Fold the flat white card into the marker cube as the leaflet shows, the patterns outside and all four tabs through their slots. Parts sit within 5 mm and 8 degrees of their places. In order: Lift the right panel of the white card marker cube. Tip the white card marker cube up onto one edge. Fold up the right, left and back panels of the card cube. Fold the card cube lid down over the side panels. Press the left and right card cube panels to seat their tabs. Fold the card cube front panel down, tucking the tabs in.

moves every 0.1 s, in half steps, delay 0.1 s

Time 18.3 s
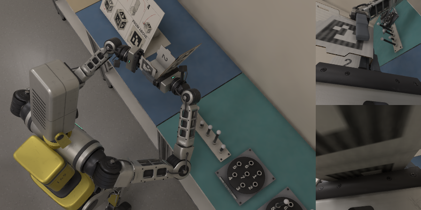C565 R491792430433519572574521564098e519823333 L494796423583513445479597492001e397836437

R493512492489498481500 L495506491511504500500
R497506497494498489500
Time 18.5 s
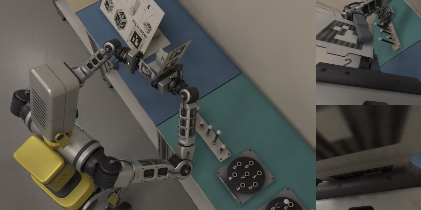C565 R490794428434528570575518564098e520821332 L494797422582516445479598498001e396836438

hold
L500502500
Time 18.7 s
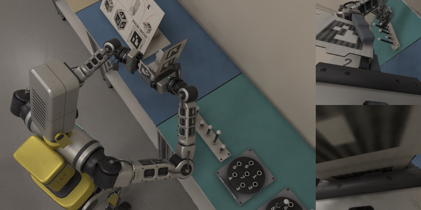C565 R490794428435531569575516564098e520820333 L493797422582517445479598499001e396836438

hold
hold
hold
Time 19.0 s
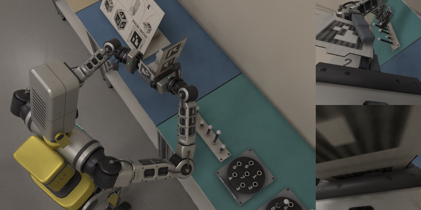C565 R490794428434531569575517564098e520820333 L493797422582517445479598499001e396836438

R500498500499500498497
R500498500499500498496
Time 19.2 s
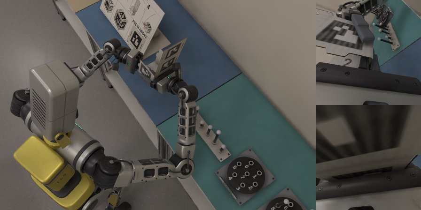C565 R490794428435532569575516564096e520820333 L493797422582517445479598499001e396836438

hold
R500500500500500500497
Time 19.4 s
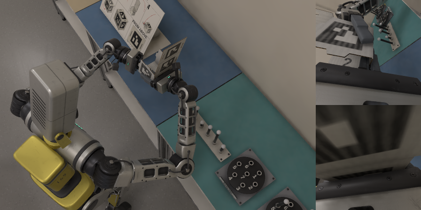C565 R490794428435532569575516564095e520820333 L493797422582517445479598499001e396836438

hold
hold
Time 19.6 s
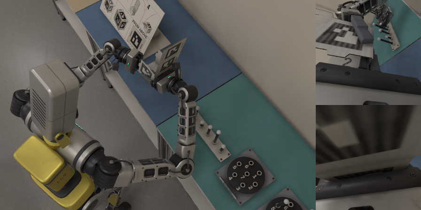C565 R490794428435532569575516564092e520820333 L493797422581517445479598499001e396836438

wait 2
L500500500500498500517
hold
R500500500500500500497
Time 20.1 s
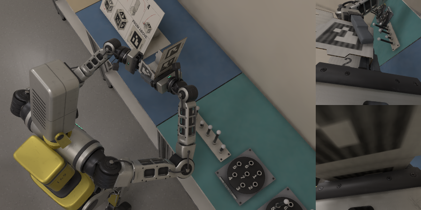C565 R490794428435532569575516564092e520820333 L493797422582517445479598499019e396836438

R498500501500500500496
R500500500500500500509 L493498505
